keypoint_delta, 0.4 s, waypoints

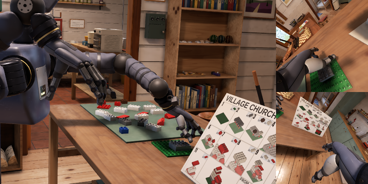R -134 187 851, 0 100 0, 100 0 -2, 96, tips 15 -12 123, 21 106 124, 4 106 125, -13 107 122, -28 104 102. L 192 445 1387, 0 100 0, -93 0 -36, 43, tips 73 -53 107, 22 -132 109, 3 -91 127, -11 -61 112, -23 -45 89. Base. Camera 1295, 1 19 98, 100 -5 0

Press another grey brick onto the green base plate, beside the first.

R500500500 L500501500519499506482499492t485454470i501504502m501455488r494425494l481427501 B500500500
